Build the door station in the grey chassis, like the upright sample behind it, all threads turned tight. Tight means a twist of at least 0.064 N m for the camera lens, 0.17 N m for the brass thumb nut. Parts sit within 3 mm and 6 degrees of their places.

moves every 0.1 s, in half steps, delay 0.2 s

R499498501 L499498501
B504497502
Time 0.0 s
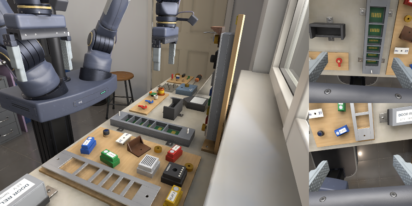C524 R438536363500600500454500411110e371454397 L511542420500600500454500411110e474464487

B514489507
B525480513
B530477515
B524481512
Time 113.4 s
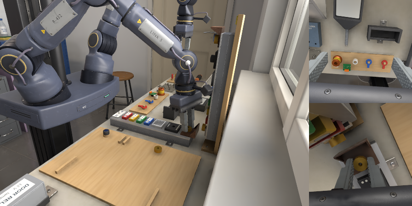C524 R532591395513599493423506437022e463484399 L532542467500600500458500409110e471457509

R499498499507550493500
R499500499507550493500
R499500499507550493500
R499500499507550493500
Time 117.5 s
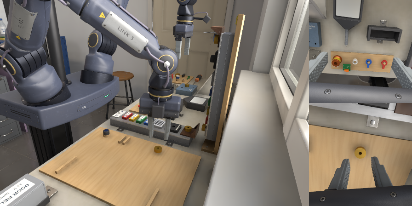C524 R507587375499600500598501481036e444482364 L532542467500600500458500409110e471457509

R499498501
R499502501
R499514501500498500500
R499528501
R497538500500498500500
R497542500501498499500
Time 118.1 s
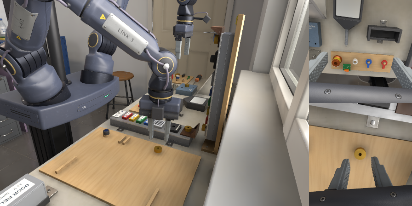C524 R507589375499600500598501482036e445483364 L532542467500600500458500409110e471457509

R497536503
R499524501500500500481
R499510501
R499504499
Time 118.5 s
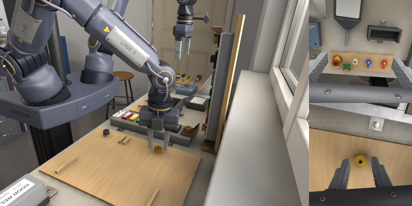C524 R506597375500600501599501483036e448487363 L532542467500600500458500409110e471457509

hold
hold
hold
hold
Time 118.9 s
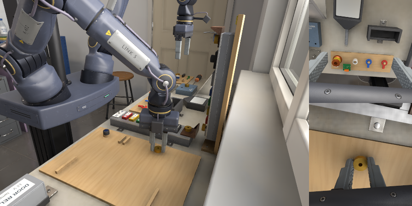C524 R506599375499600500599501483022e449488363 L532542467500600500458500409110e471457509

R497500500500500500492
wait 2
R499482501
R497462503
R494430508
R483414519
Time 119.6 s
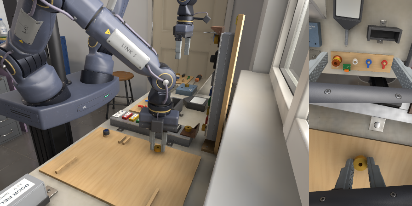C524 R506597375499600500599501483022e449487363 L532542467500600500458500409110e471457509

R462430550
R441462580
R427488595
R425496598
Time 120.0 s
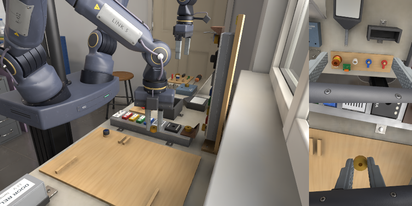C524 R501582382500600500599500483022e441478366 L532542467500600500458500409110e471457509

R425500598
R423500599
R425498598
R426500596
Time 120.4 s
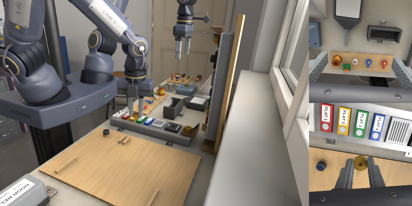C524 R485582403500600500599500483022e437469374 L532542467500600500458500409110e471457509

R433508586
R443518571
R467522540
R486522517
